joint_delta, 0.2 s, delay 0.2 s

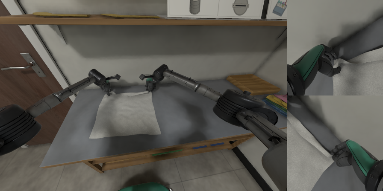R joints 77 29 -73 66 57 -59 28, 677 -148 830, -8 -1 -100, 98 18 -8, 0, tips 17 49 120, 29 54 125, 4 53 124, -13 49 121, -27 51 109. L joints 78 22 -75 55 45 -58 46, 714 150 817, -1 1 -100, -100 -9 1, 36, tips 15 -21 124, 21 -72 125, 4 -72 125, -13 -73 121, -28 -75 109. Torso joints 225. Base. Head -9 34. Camera 152 -13 1281, 72 -12 -68, -15 -99 2

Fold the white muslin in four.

R500498500497500500499500t502522487i491484492m500492496r500500500l500500500 L495496499492497508500499t500501500i500500500m500500500r500500500l500500500 E499500
